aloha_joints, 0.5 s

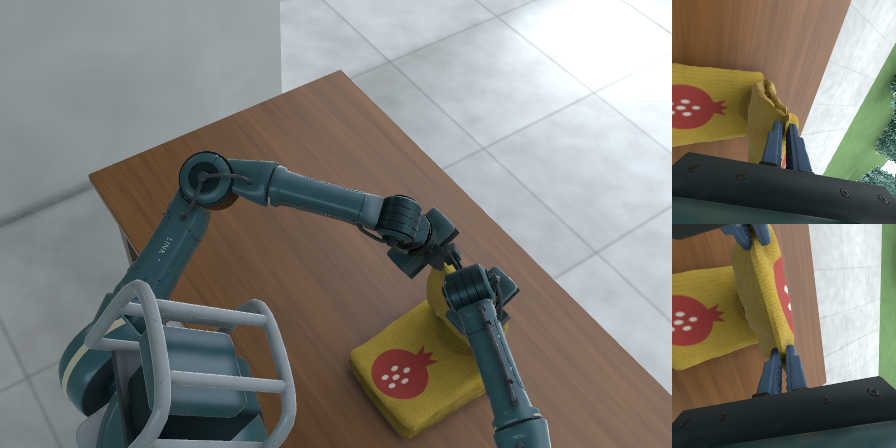R joints 116 30 -94 91 85 -83 -23, 564 -112 1036, 52 2 -85, 85 -9 52, 7. L joints 125 15 -110 80 -79 67 147, 578 18 1035, 51 -11 -85, 85 -10 52, 7. Torso joints 266. Base. Camera -134 -429 2132, 45 44 -78, 74 -67 4
[2.189, 0.255, -1.913, 1.398, -1.384, 1.169, 2.566, 0.06, 2.022, 0.528, -1.638, 1.593, 1.492, -1.442, -0.409, 0.07, 0.266, 0.000, 0.000, 0.000]

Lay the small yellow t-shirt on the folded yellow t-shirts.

[2.205, 0.326, -1.953, 1.606, -1.421, 1.107, 2.682, 0.07, 1.993, 0.576, -1.653, 1.773, 1.463, -1.437, -0.275, 0.07, 0.267, 0.000, 0.000, 0.000]
